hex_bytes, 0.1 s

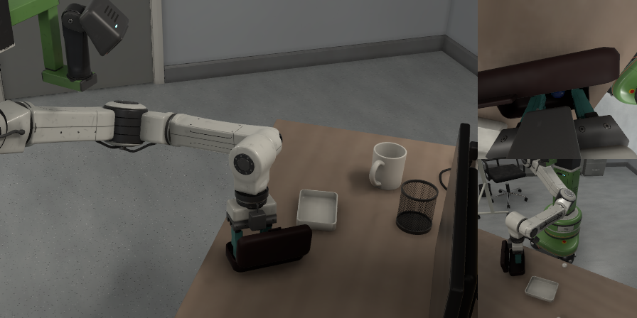R 47 987 1234, 2 100 -8, -95 0 -32, 51. Camera 1765, 1 52 85, 100 -2 0

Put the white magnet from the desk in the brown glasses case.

7F37F5736800800800767
